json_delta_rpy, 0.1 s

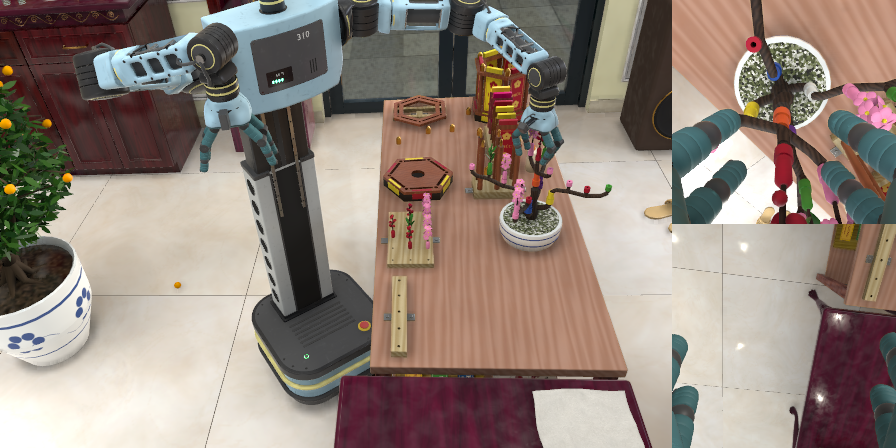R 455 -286 569, 0 0 -100, 47 88 0, 112, tips 19 -66 131, 19 66 131, -19 66 131, -19 -66 131. L 509 467 294, 0 0 -100, -97 -24 0, 52, tips 19 34 131, 19 -34 131, -19 -33 132, -19 33 132. Base. Camera 1416 -566 1197, -69 34 -64, 51 86 -9

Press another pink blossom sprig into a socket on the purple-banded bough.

{"left": {"position": {"x": 0.6, "y": 0.4, "z": 16.3}, "grip": 0.44}}
